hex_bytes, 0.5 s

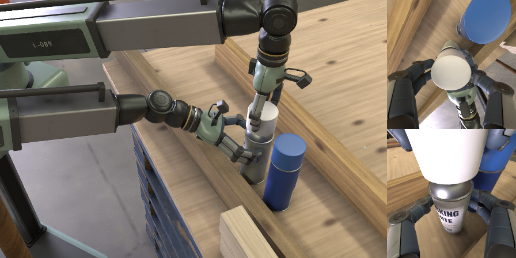R 151 716 672, 92 37 -10, -11 0 -99, 60, tips 0 -39 145, 12 38 146, -12 38 146. L 156 622 669, 0 100 0, -46 0 -89, 59, tips 0 38 145, 12 -38 146, -12 -38 146. Camera 833, 1 71 71, 100 -1 0

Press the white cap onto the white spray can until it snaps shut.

8007FF800800800800A8F8008367F68007BE7EE8007BE7EE7F77EB868800800800A7C8006E87918008EA7C48008DF7C2
